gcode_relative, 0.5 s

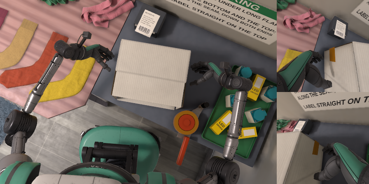R 490 -344 111, -23 79 -57, 85 -12 -51, 80, tips 15 -1 124, 21 94 125, 4 94 125, -13 95 121, -27 95 107. L 521 23 111, -44 -73 -52, -76 -1 65, 80, tips 15 1 124, 21 -94 126, 4 -94 125, -13 -95 122, -27 -96 107. Base. Camera 269 -131 1199, 12 2 -99, 8 -100 -1

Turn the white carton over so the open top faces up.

T1 G91 G1 X-3.0 Y-3.9 Z-0.6 A-1.2 B-20.6 C-0.2 S80.3
T2 G91 G1 X-1.6 Y3.3 Z-1.0 A-0.4 B-20.2 C0.6 S80.2
